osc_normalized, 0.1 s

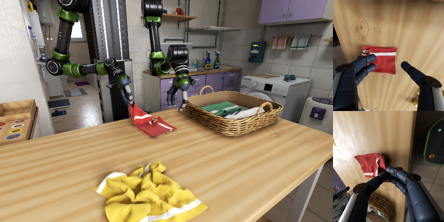R 363 -66 978, 45 13 -88, -89 1 -45, 0, tips 0 -7 145, 12 5 148, -12 5 148. L 573 77 997, -14 -14 -98, 99 0 -14, 55, tips 0 37 145, 12 -35 147, -12 -36 147. Base. Camera 1190 -361 1263, -79 49 -36, 53 85 0

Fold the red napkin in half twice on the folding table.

[-0.033, -0.002, -0.048, -0.001, -0.056, -0.003, 1.00, 0.000, 0.000, 0.000, 0.000, 0.000, 0.000, 0.000, 0.000, 0.000, 0.000, 0.000, 0.000, 0.000, 0.000, 0.000, 0.12, 0.000, 0.000, 0.000, 0.000, 0.000, 0.000, 0.000, 0.000, 0.000, 0.000, 0.000, 0.000]
